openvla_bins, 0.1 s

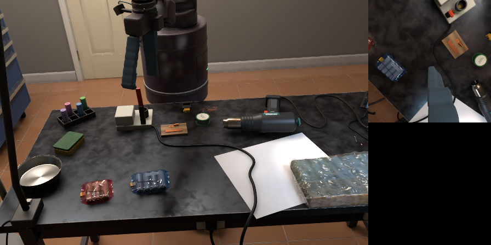R -96 -148 1051, 5 83 56, 40 -53 75, 116. Camera 737, -5 -83 -56

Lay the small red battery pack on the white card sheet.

128 132 131 128 128 128 255
